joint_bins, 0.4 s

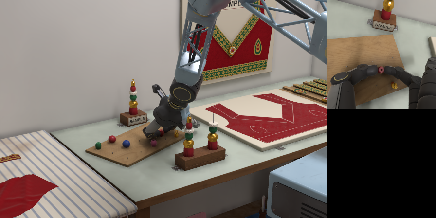R joints 3 64 -14 85 -38 -10 126, 953 -212 19, 61 -17 -78, -8 -98 15, 14, tips 0 -21 158, 30 122 160, 0 17 161, -30 124 157. Torso joints 577. Camera -307 873 696, 71 -62 -34, -66 -76 0

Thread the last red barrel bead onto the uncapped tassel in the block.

128 128 128 128 128 128 128 0 128 129 127 128 119 135 128 126 126 128 121 134 128
